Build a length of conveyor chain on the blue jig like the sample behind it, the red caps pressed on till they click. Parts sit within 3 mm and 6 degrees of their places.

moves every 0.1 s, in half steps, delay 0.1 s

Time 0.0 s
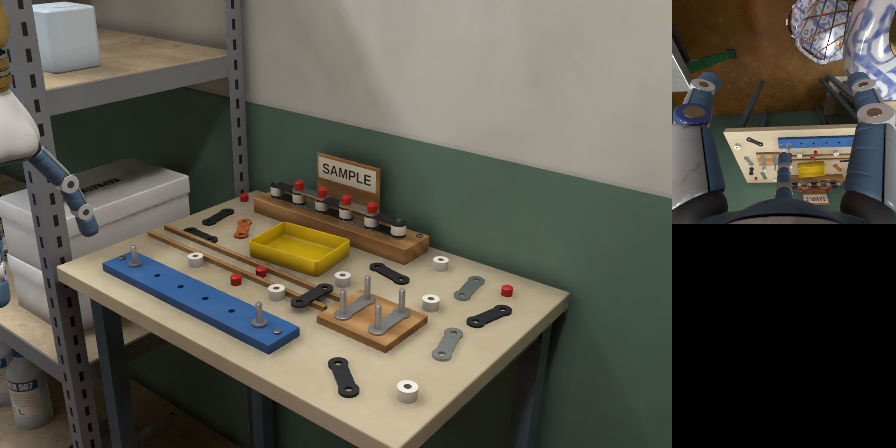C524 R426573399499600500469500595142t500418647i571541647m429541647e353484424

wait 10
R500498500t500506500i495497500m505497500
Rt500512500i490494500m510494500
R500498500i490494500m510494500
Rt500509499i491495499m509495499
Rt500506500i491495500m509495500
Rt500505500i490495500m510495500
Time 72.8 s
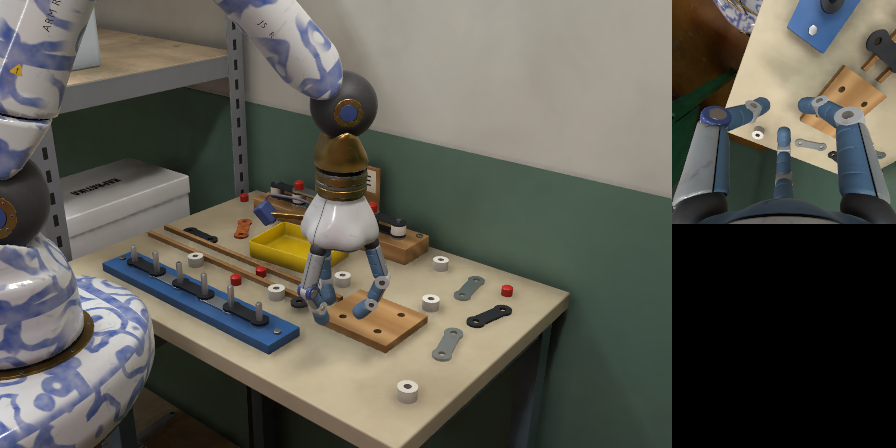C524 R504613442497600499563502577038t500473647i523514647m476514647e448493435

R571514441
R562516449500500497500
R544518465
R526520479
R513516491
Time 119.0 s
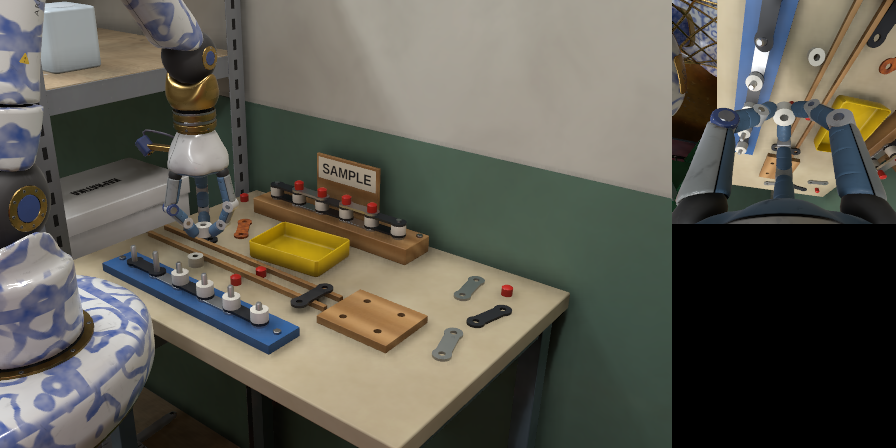C524 R450609497501600499576500565018t500483646i515509646m486508646e424488447

R418508499500488503500
R443518500500494503500
R470524500
R489520499
R497510500
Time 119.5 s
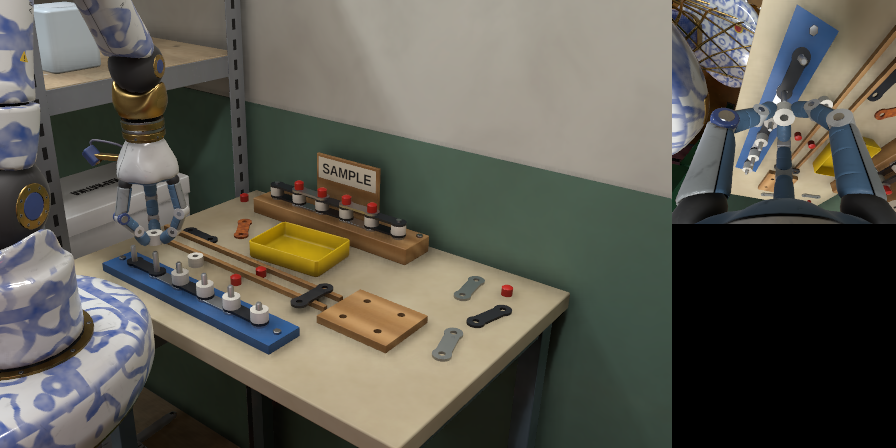C524 R434613497500600499571501570018t500483646i515509646m486508646e420488446

R500504500
hold
hold
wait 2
R501504501
R501510501
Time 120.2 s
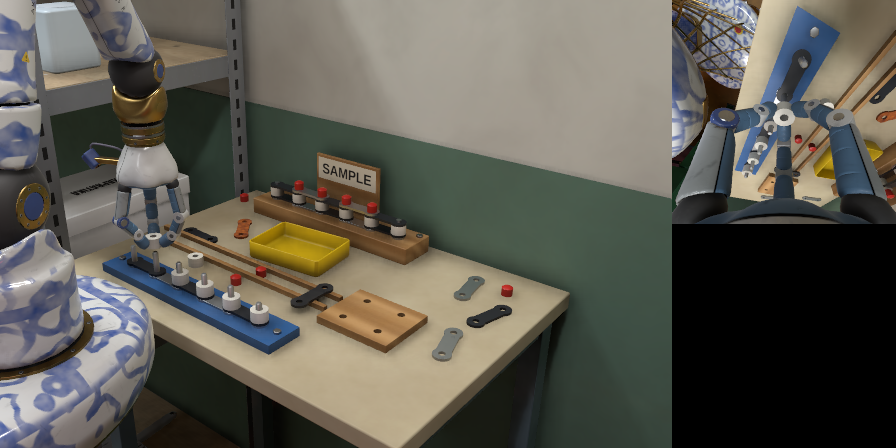C524 R434614497500600499571501570018t500483646i515509646m486508646e420488447

R500512500
R500512500
R500514500
R500516500
R500522500
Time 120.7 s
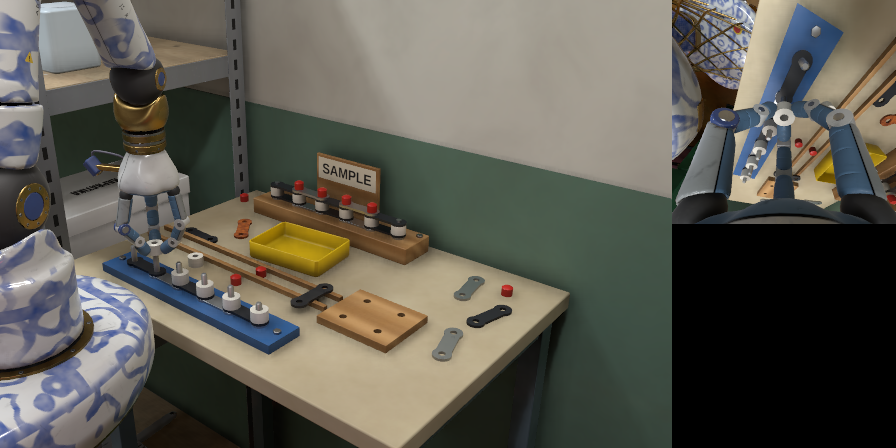C524 R434617497500600499571501570018t500483646i515509646m486508646e421489450

R500528500
R500528500i485490491m517492491
R500522500t500509496i488492493m513494493
R500512500t500503499i496497498m504498498
Rt500499500i500501500m499500500
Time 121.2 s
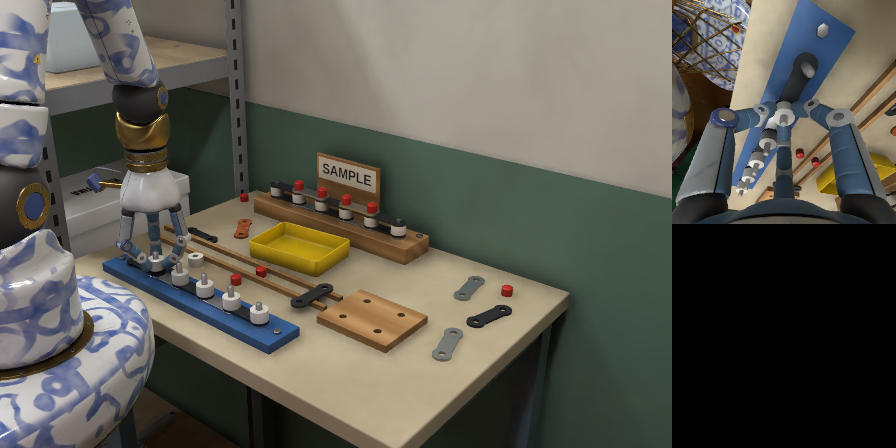C524 R434624497500600499571501570018t500482646i515508646m486508646e423491456

R500500500t500499500i501501500m499500500
Rt500498500i501501500m498501500
Rt500498500i502501500m498501500
Rt500496500i503502500m497502500
Rt500498500m497502500
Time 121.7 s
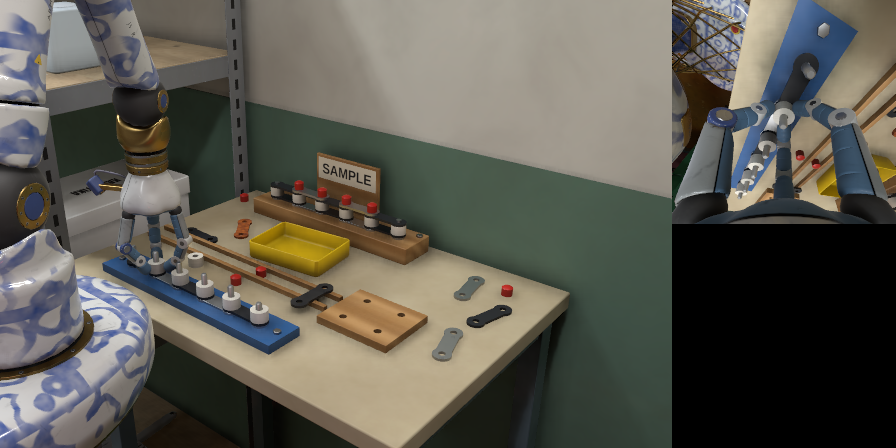C524 R434624497500600499571501570024t500479646i517510646m484509646e423491456

Rt500498500i503502500m496502500
R500498500t500498500
R500484500
R501466499t500497500i503502500m497502500
R503448500500498500500
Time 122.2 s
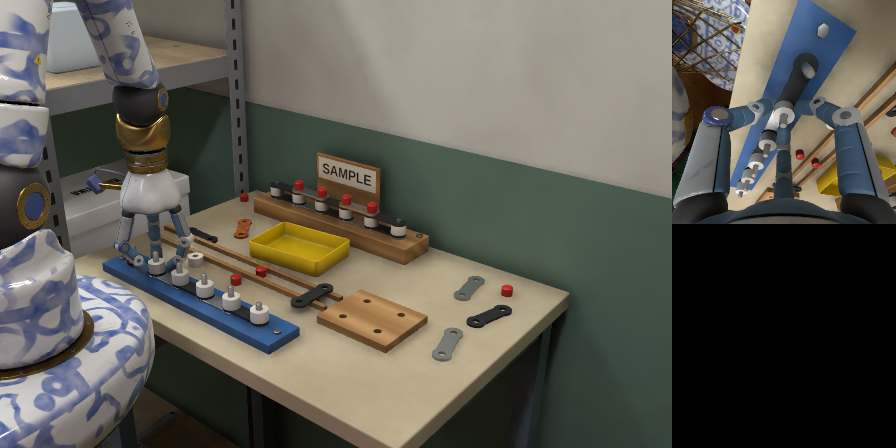C524 R434623497500600499571501570032t500476646i521512646m479512646e423491455

R507442507500496500500
R519458529500492500500i501500501
R532480550500488500500
R538504560500486500500t500499500
R538520557501486499500
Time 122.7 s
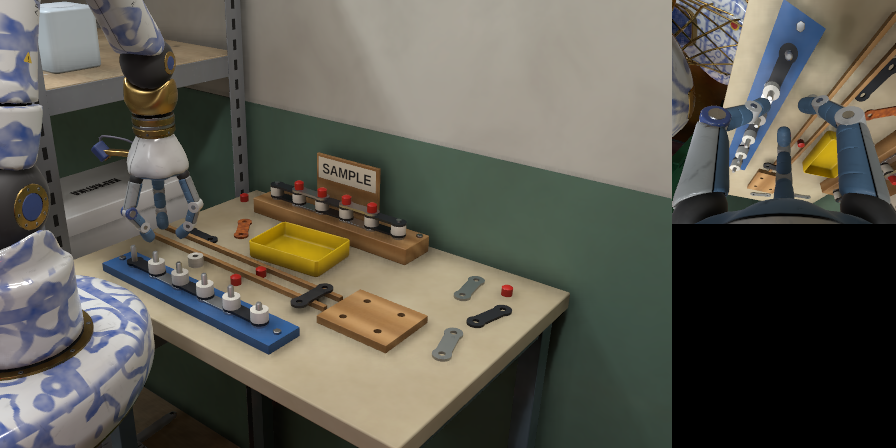C524 R438612503500600499567501574038t500474646i524513647m477513646e422489450

R528528542501490499500
R514526525
R507518510
R503510503
hold
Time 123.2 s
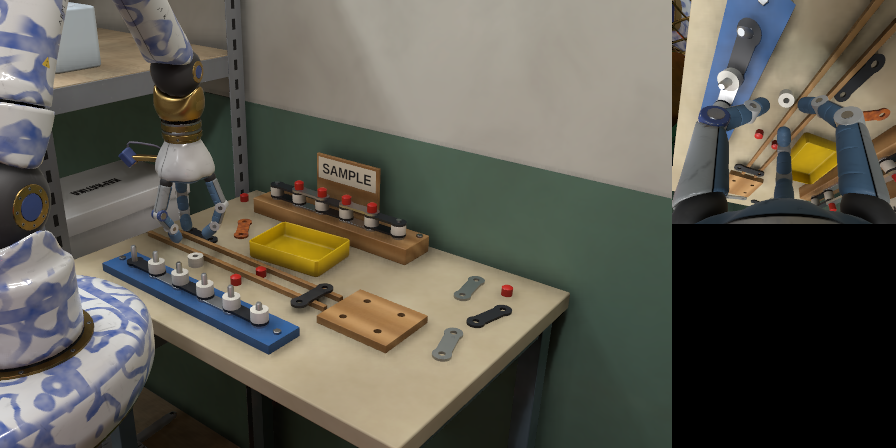C524 R444618512500600499561500579038t500473646i524513647m477513646e427494461

R499502499
hold
hold
hold
R500516500
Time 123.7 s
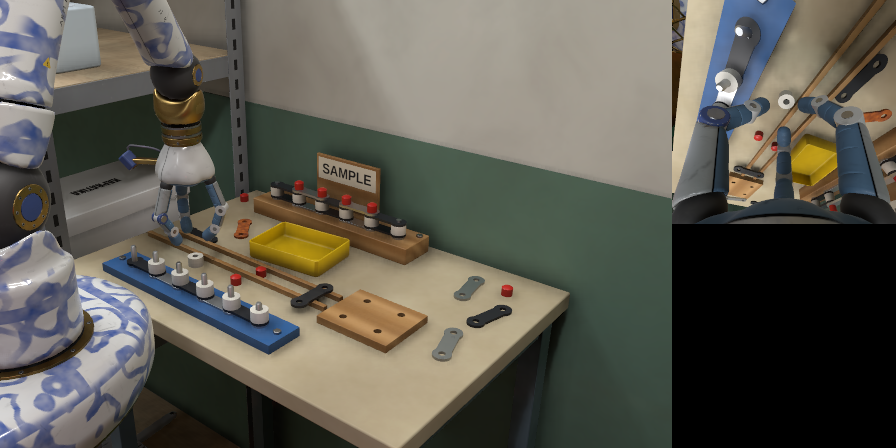C524 R444619512500600500561500579038t500473646i523513647m477513646e427494461

R500532497
R500542497
R500542500t500502501i497499500m502499501
R500532500t500508501i495497500m506496501
R500518500t500510500m508495500
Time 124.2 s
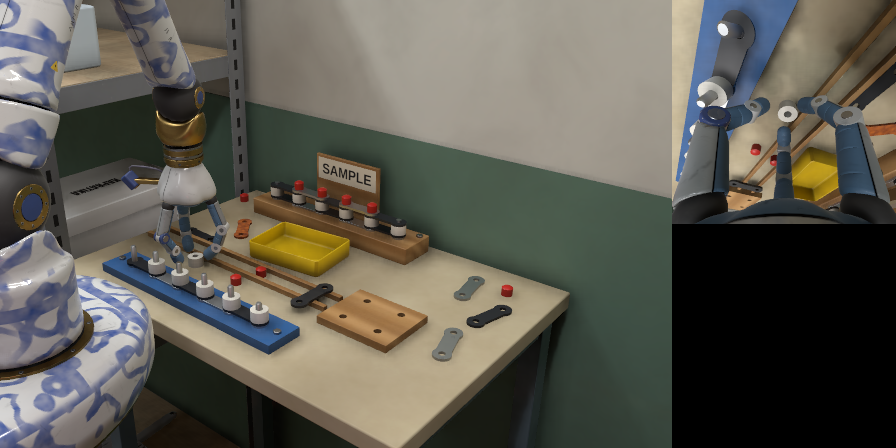C524 R444628512500600500561500579036t500474647i522513647m477513647e429498466

R499506499t500506500i495497500m505497500
Rt500504500i495497500m504498500
R500500500t500503499i495497498m505498498
Rt500507496i490495494m510495494
Rt500501499i497499499m502499499
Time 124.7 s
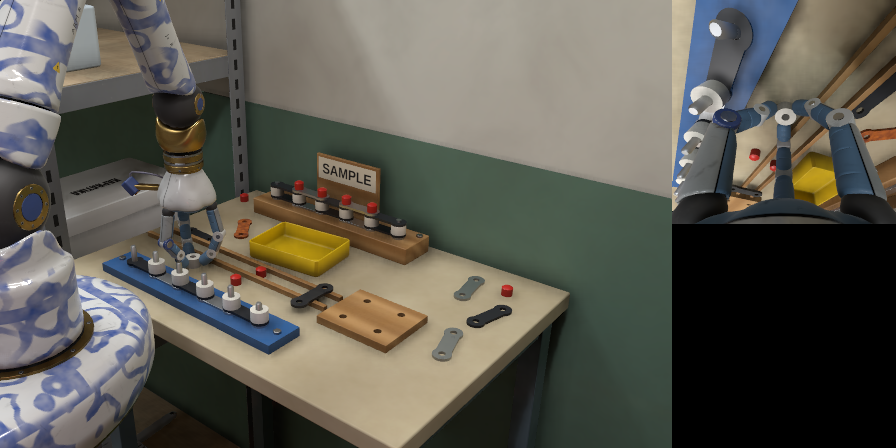C524 R444629512500600500561500579021t500483647i517509647m484509647e430499468

hold
Rt500502500i496499499m504498499
Rt500507497i490495495m511494495
Rt500512494i485491491m516491491
Rt500510495i487493493m514493492
